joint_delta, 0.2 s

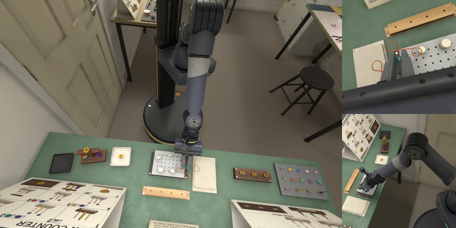R joints 32 55 86 88 -2 96, 573 -327 81, 52 -36 -78, -58 -81 -1, 12. Torso joints 546. Camera 680 -506 802, -43 30 -85, 50 86 6

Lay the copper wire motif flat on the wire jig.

R491498509500428575488
